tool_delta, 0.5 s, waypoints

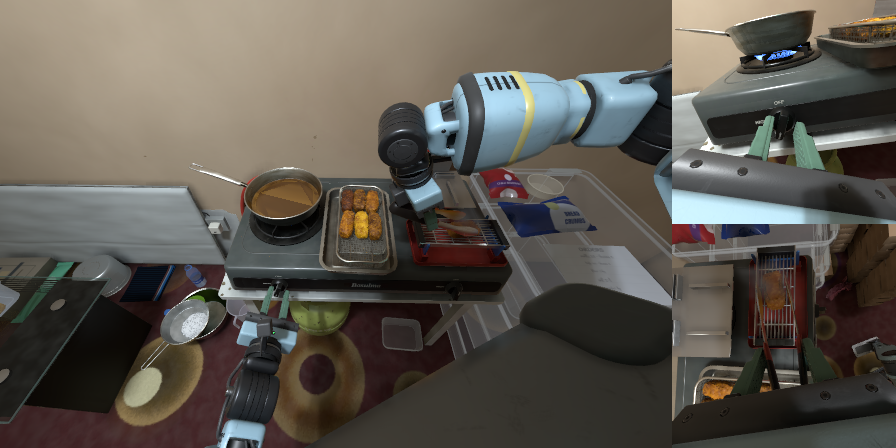R 188 371 351, 44 90 8, 19 -1 -98, 50. L -139 549 256, 1 21 98, 92 38 -9, 28. Base. Head -24 49. Camera 1143, 0 75 66, 100 0 0

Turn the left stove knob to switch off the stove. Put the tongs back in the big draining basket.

R496502453500501500499 L500500508500500499479 B500500500
